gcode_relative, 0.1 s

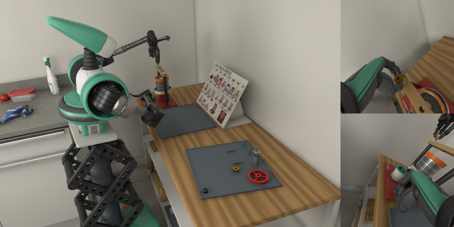R 396 333 37, 8 33 -94, 50 80 33, 0, tips 21 44 80, 18 48 124, 6 44 74, -10 40 66, -23 39 60. L 568 490 278, 2 -1 -100, -38 -92 0, 23, tips 15 -27 124, 24 -64 125, 7 -65 125, -10 -43 56, -22 -42 51. Base. Camera -151 -1298 816, 36 82 -44, 90 -43 -8

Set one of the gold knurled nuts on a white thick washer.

T2 G91 G1 X0.2 Y0.0 Z-1.9 A0.0 B0.0 C0.0 S8.2
